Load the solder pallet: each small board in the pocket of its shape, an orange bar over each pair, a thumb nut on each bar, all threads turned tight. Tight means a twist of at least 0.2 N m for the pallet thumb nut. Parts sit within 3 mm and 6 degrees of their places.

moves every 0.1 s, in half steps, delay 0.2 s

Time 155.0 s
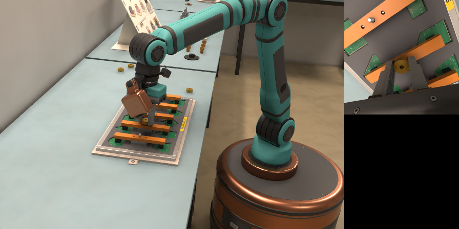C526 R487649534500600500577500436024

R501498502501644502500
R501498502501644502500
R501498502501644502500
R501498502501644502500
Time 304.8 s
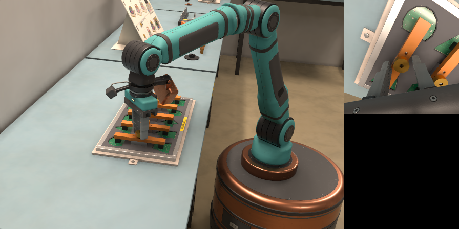C526 R484649515500600500447500585035

R501496502500500500500
R501496502500508500500
R501496502500546500500
R503496501500590500500
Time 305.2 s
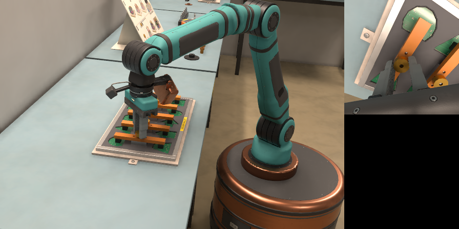C526 R484649515500600500449500586024

R502496499500624500500
R502496499500638500500
R502496499500642500500
R500496500500644500500
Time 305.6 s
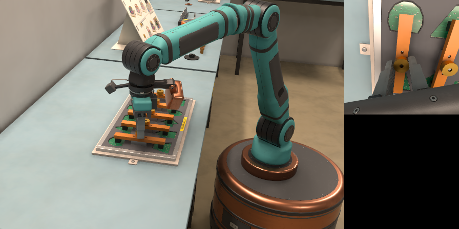C526 R484649515500600500514500599024

R500496500501644502500
R500496500501644502500
R500496500501644502500
R500496500498644501500
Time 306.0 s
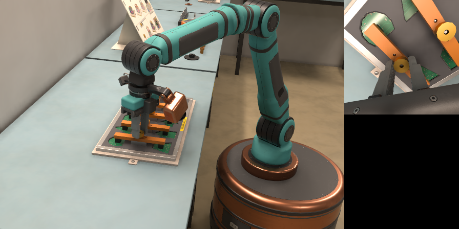C526 R483649515500600500576500565024

R500496500498644501500
R500496500498644501500
R500496500501644502500
R500496500501644502500
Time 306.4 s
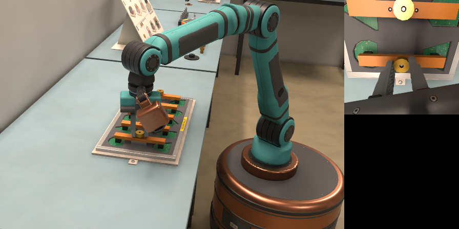C526 R483649514501600500599499488024

R500496500501644502500
R500496500499644503500
R500496500499644503500
R501496502501644502500
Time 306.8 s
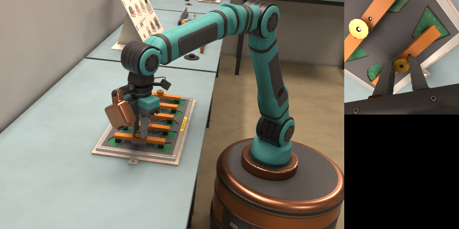C526 R483649515501600500550500413024

R501496502501644502500
R501496502501644502500
R501496502501644502500
R501496502503644501500
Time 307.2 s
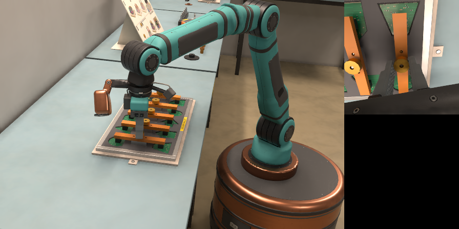C526 R483649515501600499480500402024

R501496502503644501500
R501496502503644501500
R501496502500644500500
R501496502500644500500
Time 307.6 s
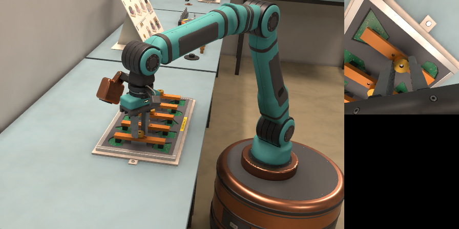C526 R483649515500600500415500448024

R501496502500644500500
R503496501500638500500
R503496501500606500500
R501496502500568500512
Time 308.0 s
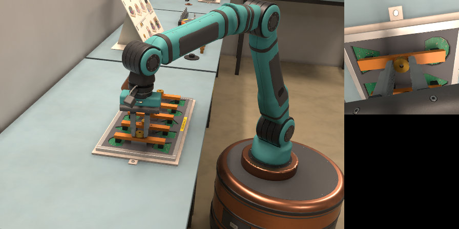C526 R483650515500600500407500536024

R501496502500534500500
hold
hold
R503496501500492500500
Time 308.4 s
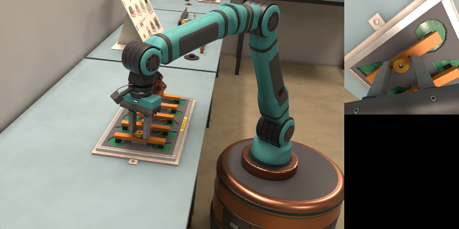C526 R483649515500600500416500555036

R503496501500454500500
R503498501500410500500
R503498501500376500500
R503496501500362500500
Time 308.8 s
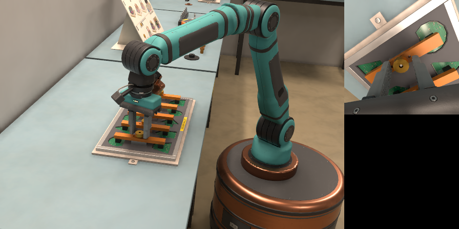C526 R483649515500600500404500528036

R503496501500358500500
R503496501500358500500
R501496502500358500500
R501496502498358501500
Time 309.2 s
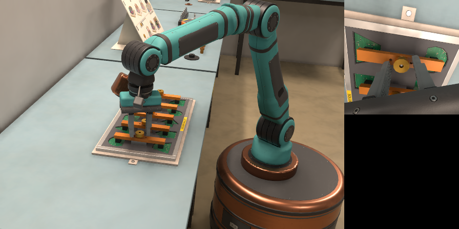C526 R483649515500600500414501450036

R501496502498356501500
R503496501498356501500
R503496501500358500500
R503496501500358500500
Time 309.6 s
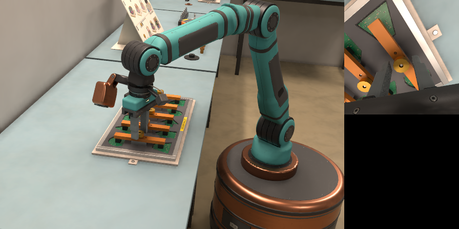C526 R483649515500600500468500405036

R503496501500358500500
R503496501498358501500
R503496501498358501500
R501498502499358498500
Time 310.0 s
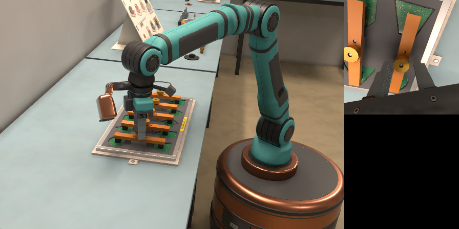C526 R483649514500600501547501412036

R501498502500356500500
R501498502500356500500
R503496501500358500500
R503496501499358498500
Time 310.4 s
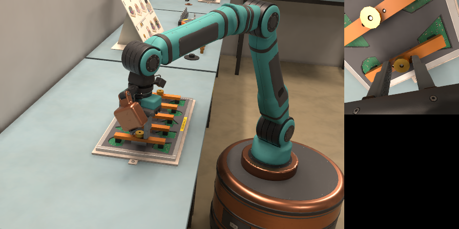C526 R483650514500600500597500475036

R503496501499358498500
R501498502499358498500
R501496502500358500500
R501496502500358500500
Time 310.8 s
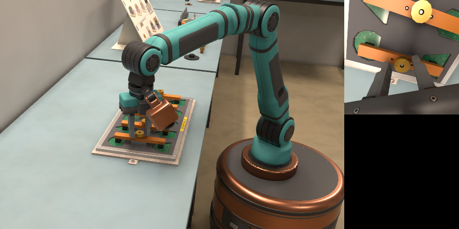C526 R483649514500600500584500554036

R503496501500356500500
R503496501500364500500
R503498501500402500500
hold
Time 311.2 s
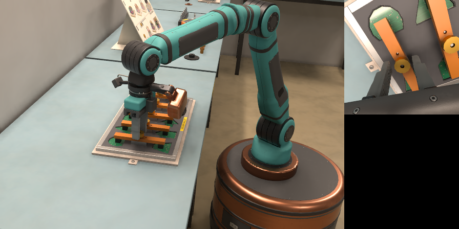C526 R483649514500600500519500598036

hold
hold
hold
hold
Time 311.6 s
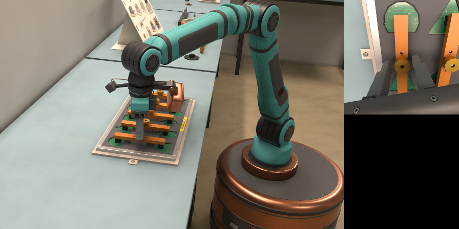C526 R483650514500600500496500600036

R501496504500500500464
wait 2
R503496501
R503496501500524500500
R503496501500568500500
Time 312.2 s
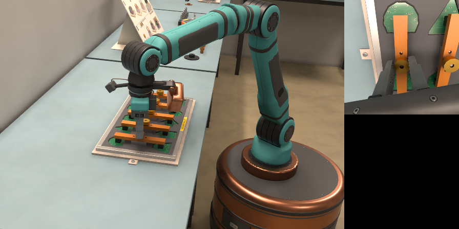C526 R483650515500600500496500600024

R501496502500608500500
R501496502500632500500
R501496502501640502500
R501496502501642502500
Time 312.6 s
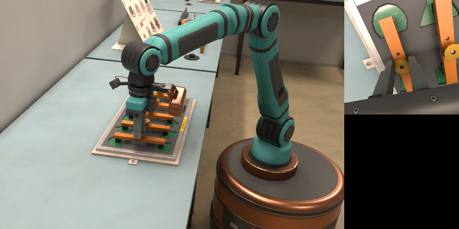C526 R483650515500600500544500590024

R501496502501642502500
R501496502500642500500
R501496504500642500500
R501496504500642500500
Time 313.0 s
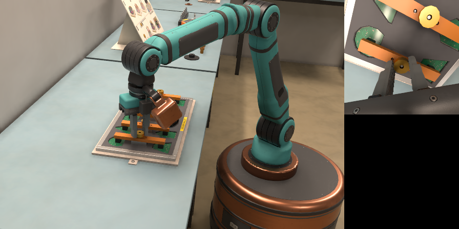C526 R483650515500600500595500530024

R501496504501642502500
R501496504501642502500
R501496504501642502500
R501496504501642502500
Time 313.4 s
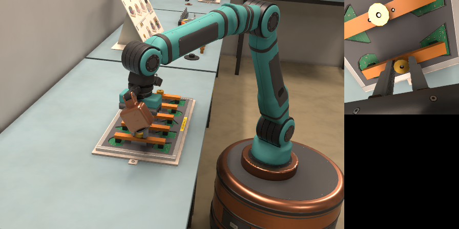C526 R484650515501600500582500442024

R501496504501642502500
R501496504501642502500
R503496503501642502500
R503496503501642502500
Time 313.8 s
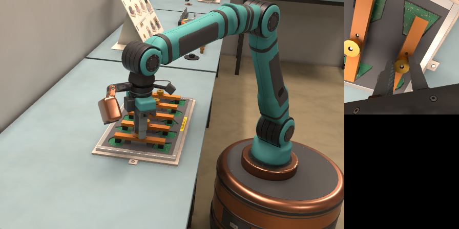C526 R484650515500600500514499401024

R503496503503642501500
R503496503502642499500
R503496503502642499500
R503496503502642499500
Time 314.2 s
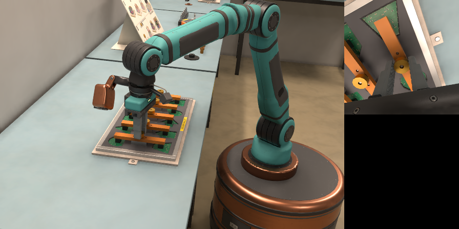C526 R484650514500600499446499416024

R503496503502642499500
R503496503502642499500
R503496503502618499500
R503496503500576500500
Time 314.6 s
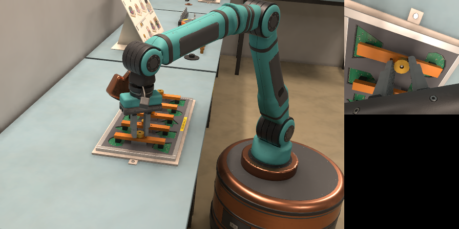C526 R483650514499600500400499491025

hold
hold
hold
hold
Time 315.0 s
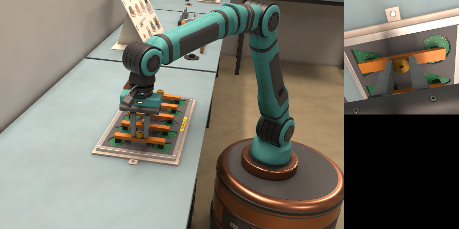C526 R483650515499600500401499515025

R503496501499500498515
hold
hold
hold
